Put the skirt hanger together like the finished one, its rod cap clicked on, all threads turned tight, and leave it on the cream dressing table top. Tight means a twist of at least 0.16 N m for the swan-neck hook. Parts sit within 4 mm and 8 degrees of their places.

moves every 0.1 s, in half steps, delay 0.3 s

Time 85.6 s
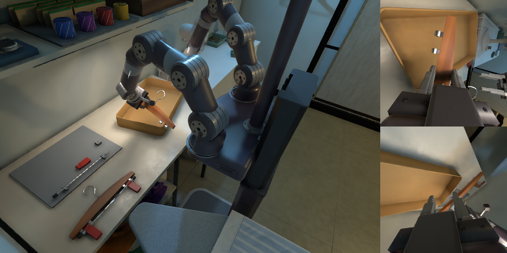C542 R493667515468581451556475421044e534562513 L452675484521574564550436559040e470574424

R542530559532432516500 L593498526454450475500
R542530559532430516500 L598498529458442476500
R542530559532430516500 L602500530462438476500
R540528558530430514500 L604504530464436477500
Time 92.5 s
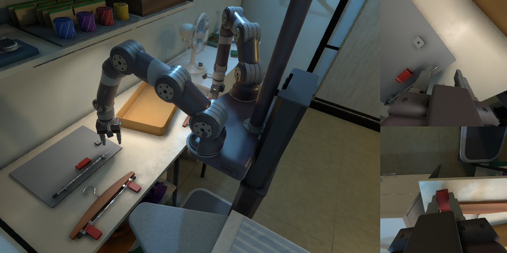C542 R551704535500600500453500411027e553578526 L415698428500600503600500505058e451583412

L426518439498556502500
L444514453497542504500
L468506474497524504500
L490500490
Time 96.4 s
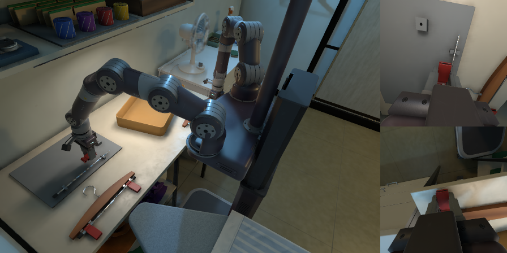C542 R550712534500600500447500415027e553586524 L409700417499600500580501440027e448585405

L618498543500542498500
L616500542500542498500
L614500542500540498500
L616498542500542498500
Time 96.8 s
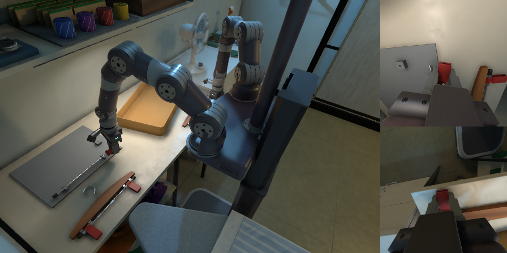C542 R550712534500600500447500415027e553586524 L430699425499600500562501422027e457577415

L616498542500542498500
L618498543500542498500
L616500544500542498500
L611502549500542498500
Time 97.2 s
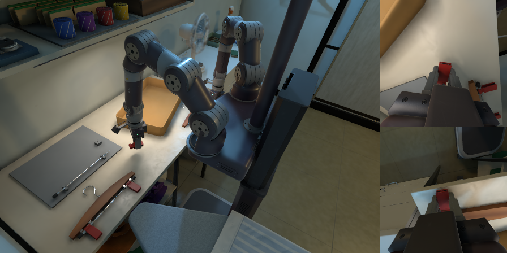C542 R550712534500600500447500415027e553586524 L455699435499600500535500406027e468573427

L605502559500540498500
L596504571500540500500
L591506578500542500500
L589508580500542500500
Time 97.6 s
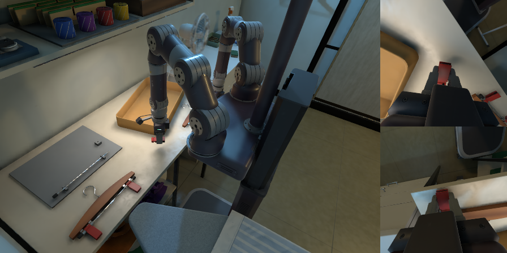C542 R550712534500600500447500415027e553586524 L479699445500600500505500400027e486572440

L588510582502542498500
L588510582502542498500
L588508584502540498500
L584506581502530498500
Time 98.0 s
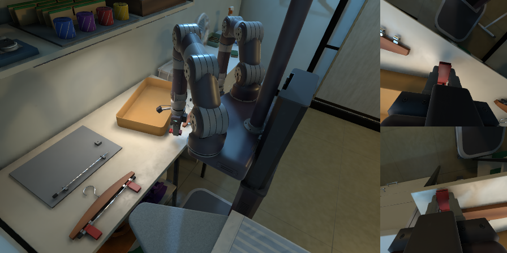C542 R550712534500600500447500415027e553586524 L499701463500600499475499403027e504575451

L580510574500520498500
L559520554
L534528533
L514520513
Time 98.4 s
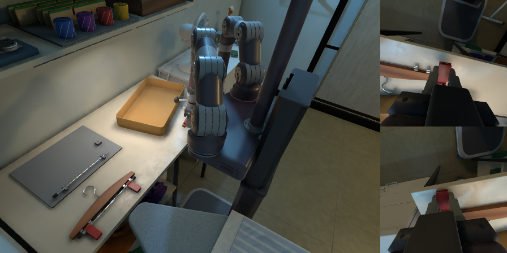C542 R550712534499600500447500415027e553586524 L517703480500600500451500413027e519581456

L504506503
L502498498502502500500
L500498498
hold
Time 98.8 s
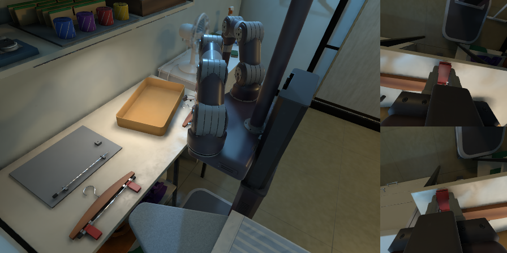C542 R550712534499600500447500415027e553585524 L523707487500600499449500414027e522586458

L500500500
L495502503500498500500
L491504506
L493508505
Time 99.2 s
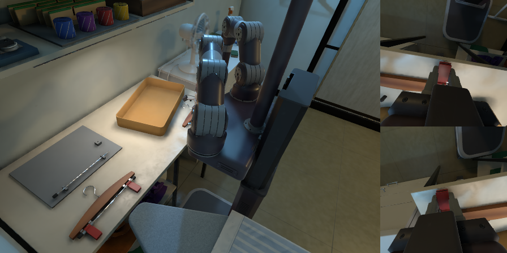C542 R550712534499600500447500415027e553586524 L523707487500600500448500414027e522586458

L496512499
L498514498
L500512498
L500510498
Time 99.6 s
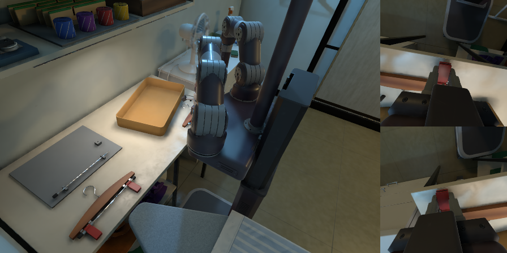C542 R550712534499600500447500415027e553586524 L522709488500600500449500414027e521588459

L500508498
hold
hold
hold
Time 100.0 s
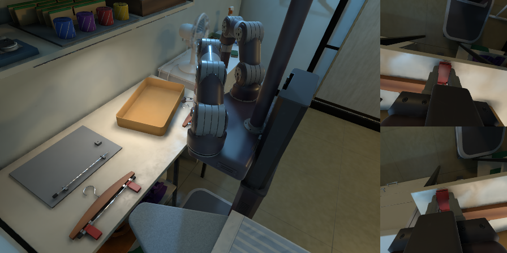C542 R550712534499600500447500415027e553586524 L522712488500600500449500414027e521590460

hold
L501500496
hold
hold
R500498498500500500517 L501500496500500500517
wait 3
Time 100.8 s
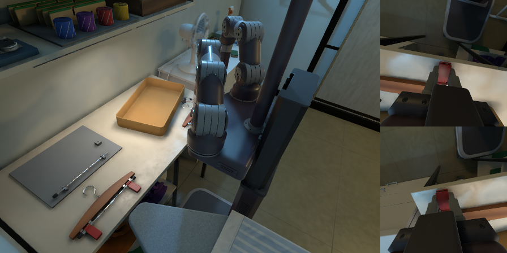C542 R550712534499600500447500415036e553586524 L522712488500600500449500414032e521590460

R500488498 L500486498e500492492
R500468498 L500466498e501476484
R497442493 L496446491
R488418488 L484428477
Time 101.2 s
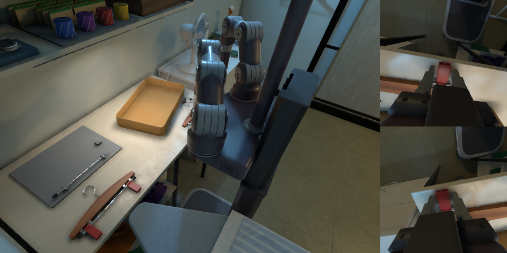C542 R550711534499600500447500415044e553585524 L522711488500600500449500414044e521590459

R468422474500488498500 L466438453500492500500
R445446455498466498500 L446464431498480500500
R429470444498446500500 L432486418498460500500
R427482443500430500500 L432494416496440501500
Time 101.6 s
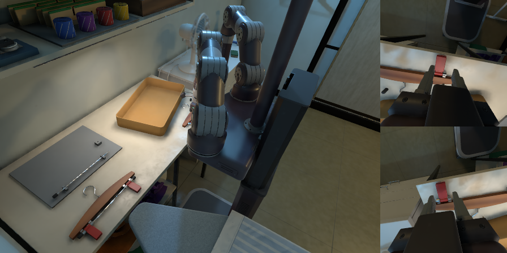C542 R547696532500600501450501414044e550570522 L518699483500600501451501413044e518578453

R429486444500422500500 L436496417496426501500
R431486446498420500500 L438498419496422501500
R429486446498420500500 L438500419496422501500
R428486448500420500500e464494434 L438500421496422501500e466496487
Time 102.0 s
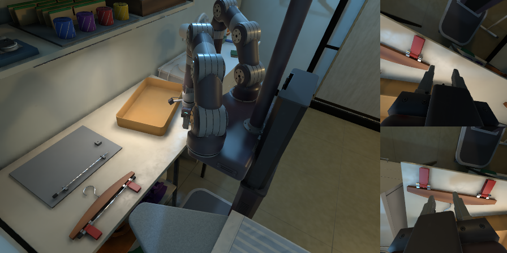C542 R530692518500600501503501400044e536565513 L502697464501600499497499400044e507572447

R427486445500420500500e485496459 L434498420498422500500e431494465
R429486444500420500500 L431498424498422498500
R428486442500420500500 L428500429498422498500
R427486443500420500500 L426504431496422499500
